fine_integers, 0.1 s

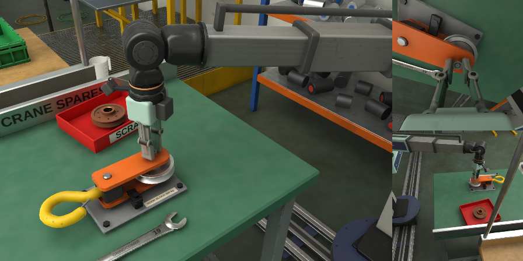R 780 -330 99, 0 0 -100, -90 -44 0, 18. Base. Camera 1075 203 581, -49 -64 -59, -79 61 0
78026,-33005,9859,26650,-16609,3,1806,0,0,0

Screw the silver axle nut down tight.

78026,-33005,9868,20708,-23607,-3,924,0,-26,0
